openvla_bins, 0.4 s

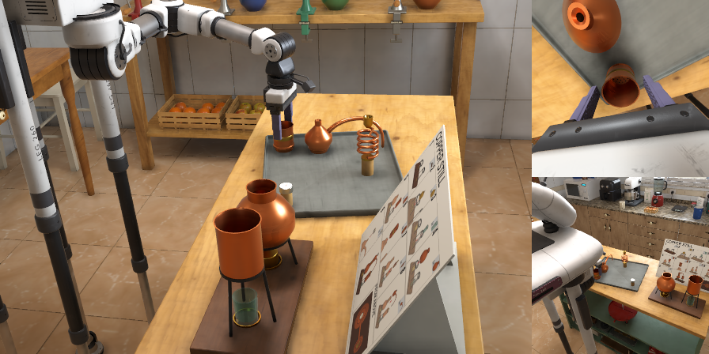R 46 -130 1716, 6 88 48, -35 46 -81, 77. Base. Camera 1592, -6 -88 -48

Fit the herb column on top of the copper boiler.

128 128 128 128 128 128 108 128 128 128
